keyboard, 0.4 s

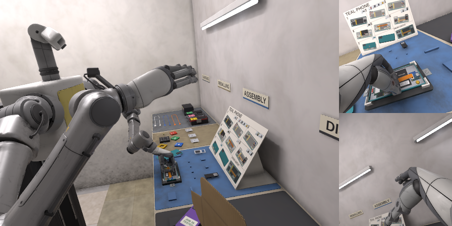R -7 75 555, 36 24 90, 88 -41 -24, 104, tips 9 -10 133, 25 112 135, 7 113 135, -11 113 131. L -82 610 956, 7 97 -25, -98 1 -22, 0, tips 19 -44 122, 20 -56 123, 7 -48 74, -11 -45 66. Base. Camera 628, -4 28 96, 99 13 0

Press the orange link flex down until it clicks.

L> f7 index 0 1 0 middle 0 0 -2 ring 0 -1 -2
